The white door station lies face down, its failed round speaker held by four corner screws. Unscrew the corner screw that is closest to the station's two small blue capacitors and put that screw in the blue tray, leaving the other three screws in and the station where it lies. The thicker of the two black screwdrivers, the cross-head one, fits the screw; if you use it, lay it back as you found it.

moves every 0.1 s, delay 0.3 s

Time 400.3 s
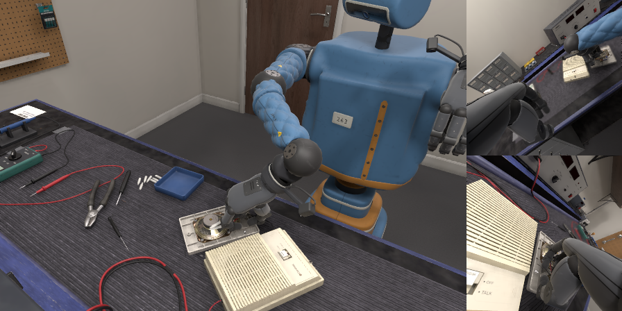C534 R507631376499598521400500494003t517532608i525560609m506544575r487541567e525578447 L602580382500600500555500583022t517473624i525434625m506434625r486433621e674573372

R500503500500504500500
R500503502500502501500
R500502502
R500501503
R500501503
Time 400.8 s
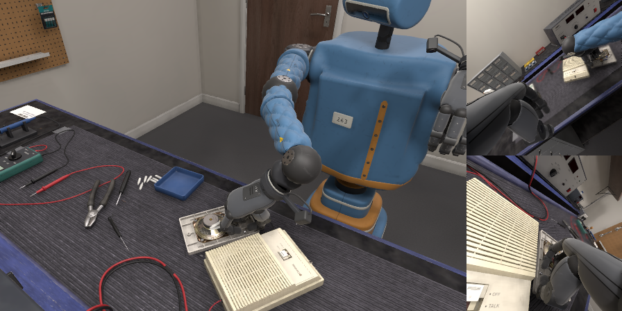C534 R507633375502598521400501502003t517532608i525560609m506544575r487541567e532580444 L602580382500600500555500583022t517473624i525434625m506434625r486433621e674573372

hold
hold
hold
R501498504
R501498505
R500499505
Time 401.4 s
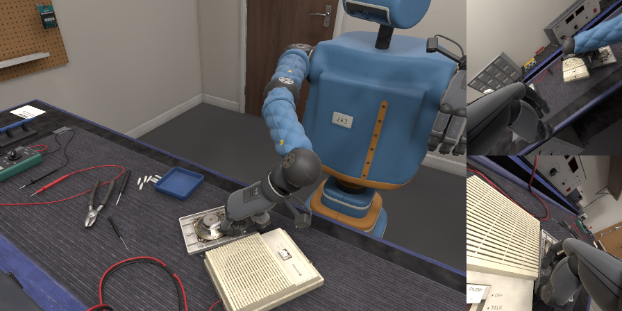C534 R507634374501598520400501502003t517532607i525560609m506544575r487541567e533581444 L602580382500600500555500583022t517473624i525434625m506434625r486433621e674573372

R500500504
hold
R501500502
hold
hold
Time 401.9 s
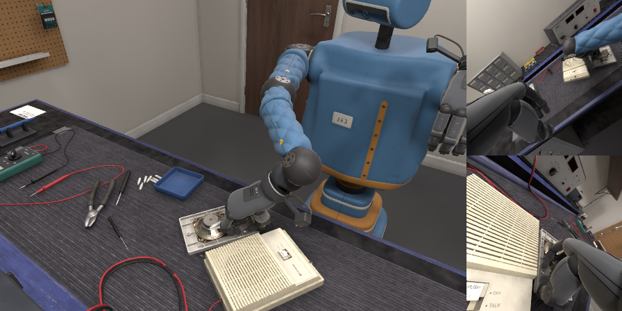C534 R507634375501598520400501502003t517533607i525560609m506544575r487541567e531581445 L602580382500600500555500583022t517473624i525434625m506434625r486433621e674573372

hold
R499499503505498501500
R499499504508496502500
R501499504506497502500
hold
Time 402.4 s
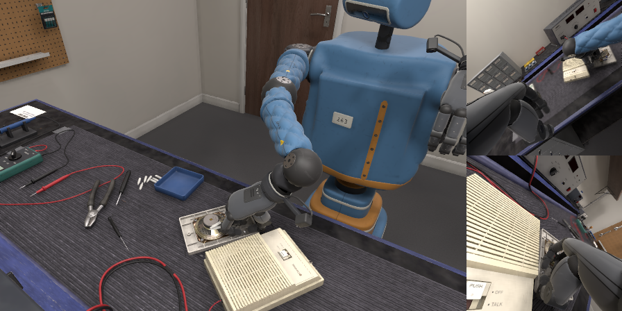C534 R507634375501598520400501502003t517533607i525560609m506544575r487541567e532581444 L602580382500600500555500583022t517473624i525434625m506434625r486433621e674573372

hold
Ri500500501
hold
hold
R501499503499500501500t500503500i500498500e507504499
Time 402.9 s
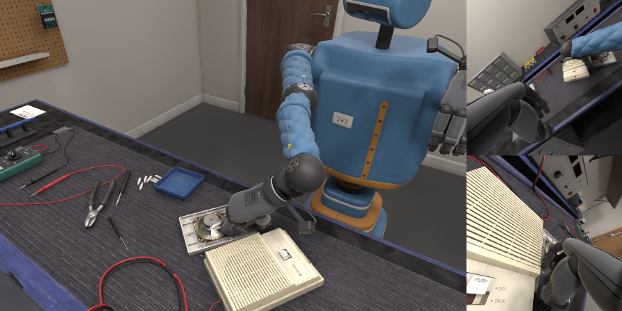C534 R507634375498596529400499498003t517533607i525560608m506544575r487541567e544584441 L602580382500600500555500583022t517473624i525434625m506434625r486433621e674573372

R501499502499500502500t500502499i500498499m500500499r500500499
Rt501503499i500497499m500500497r500500497
R501499504500500501500e492499501
Rt500501500i500499500m500500497r500500497e492499502
Rt500501500m500500497r500500497
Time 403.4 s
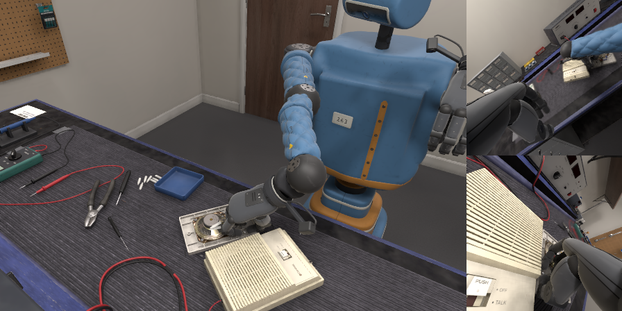C534 R507635375496596528400497498000t517534607i525558609m506544575r487541567e547585441 L602580382500600500555500583022t517473624i525434625m506434625r486433621e674573372

Rm500500497
Ri500499500
Rt500501500
hold
Rm500500501
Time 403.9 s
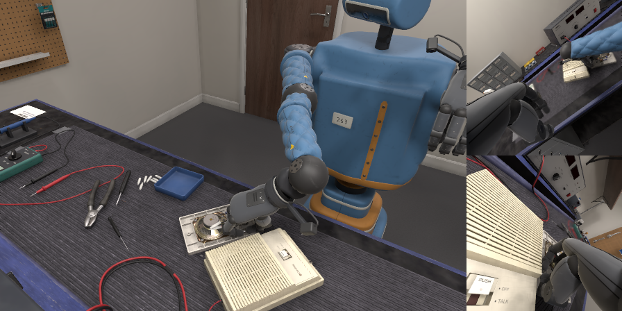C534 R507634375496596528400496498000t518536607i525556608m506544570r487541562e544584441 L602580382500600500555500583022t517473624i525434625m506434625r486433621e674573371

R500500505i500501500r500500501
Rt500499501i500501501m500500502
Rm500500502r500500502
Ri500501501m500500502
Rm500500502r500500502
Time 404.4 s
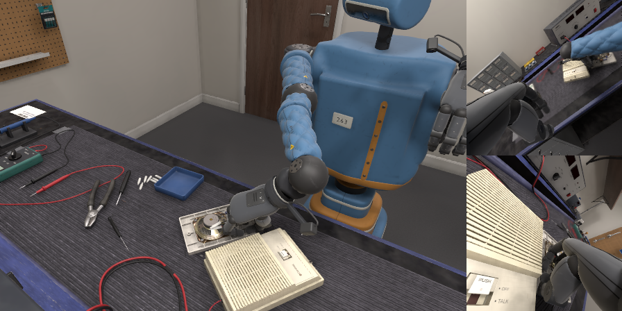C534 R507635375496596528400496498000t518537607i525556608m506544569r487541562e544584441 L602580382500600500555500583022t517473624i525434625m506434625r486433621e674573371

Rt500502499i500498499m500500501r500500501
Rm500500499r500500499
Rm500500498r500500498
Ri500499500m500500497
Rt500501500r500501498
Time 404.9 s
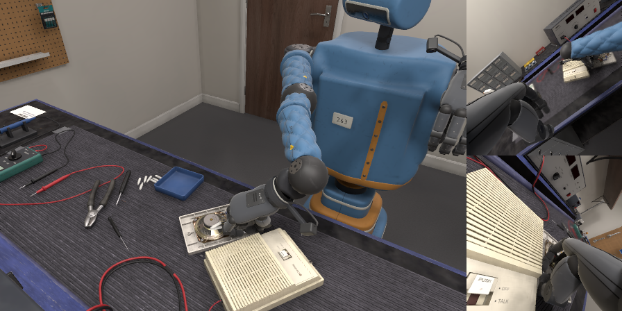C534 R507635375496596528400496498000t518536607i525556608m506544572r487540564e544584441 L602580382500600500555500583022t517473624i525434625m506434625r486433621e674573371

hold
hold
hold
R500498504i500499500
hold
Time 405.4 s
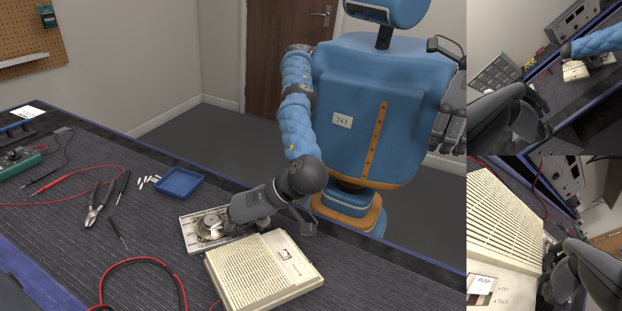C534 R507635375496596528400496498000t517537607i525555608m506544569r487541561e544584441 L602580382500600500555500583022t517473624i525434625m506434625r486433621e674573371

R500497505
R500497505
R500497505t500502500
R500497504i500499500
R500496504m500500499
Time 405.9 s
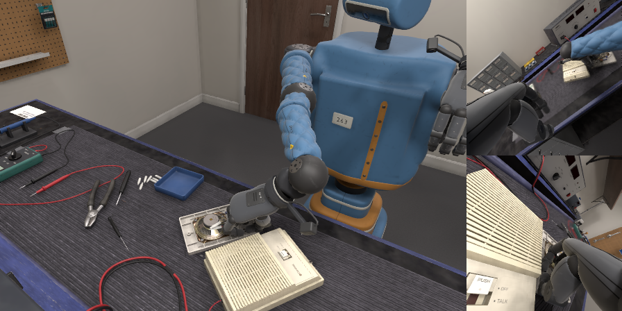C534 R507634375496596528400496498000t517537607i525555608m506544569r487542561e544584441 L602580382500600500555500583022t517473624i525434625m506434625r486433621e674573371

R500496505t501502499i500498499
R500496505r500500499
R499496504i500498499
hold
Rm500500499
